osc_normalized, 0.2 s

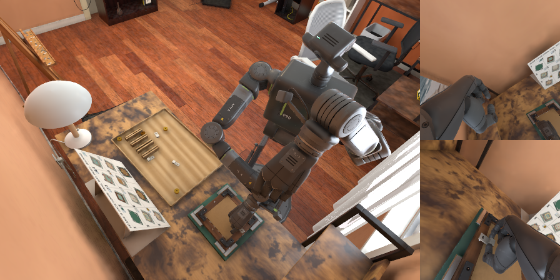R 493 21 57, 0 0 -100, 97 -25 0, 5, tips 18 33 106, 18 60 108, 6 45 63, -10 43 56, -22 42 51. L 581 36 621, 0 0 -100, -97 25 0, 6, tips 17 -32 106, 18 -62 108, 6 -43 74, -10 -41 66, -22 -39 59. Base. Camera 893 35 1145, -53 -27 -81, -56 82 8

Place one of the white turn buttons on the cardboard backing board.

[0.003, -0.009, -0.023, -0.017, -0.010, 0.042, 1.00, 0.000, 0.000, 0.000, 0.000, 0.000, 0.000, 0.000, 0.000, 0.000, 0.000, 0.000, 0.000, 0.000, 0.000, 0.000, 0.000, 0.000, 0.000, 0.000, 0.000, 0.000, 0.88, 0.000, 0.000, 0.000, 0.000, 0.000, 0.000, 0.000, 0.000, 0.000, 0.000, 0.000, 0.000, 0.000, 0.000, 0.000, 0.000, 0.000, 0.000]
